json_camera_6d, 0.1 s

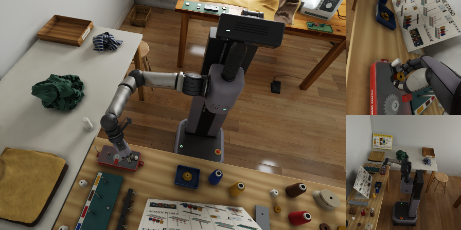R -207 192 933, -6 57 82, 55 70 -45, 17, tips 13 25 104, 20 55 105, 5 54 104, -8 36 47. Base. Camera 1728, 6 -55 -83
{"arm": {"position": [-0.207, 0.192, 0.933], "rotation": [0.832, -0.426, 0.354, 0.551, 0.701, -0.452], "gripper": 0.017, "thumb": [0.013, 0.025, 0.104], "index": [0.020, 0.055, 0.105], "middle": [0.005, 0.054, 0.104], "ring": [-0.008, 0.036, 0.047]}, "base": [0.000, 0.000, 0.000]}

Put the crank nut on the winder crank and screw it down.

{"arm": {"position": [-0.206, 0.193, 0.932], "rotation": [0.892, -0.349, 0.287, 0.448, 0.759, -0.473], "gripper": 0.002, "thumb": [0.015, 0.036, 0.101], "index": [0.019, 0.049, 0.103], "middle": [0.005, 0.048, 0.102], "ring": [-0.008, 0.036, 0.047]}, "base": [0.000, 0.000, 0.000]}
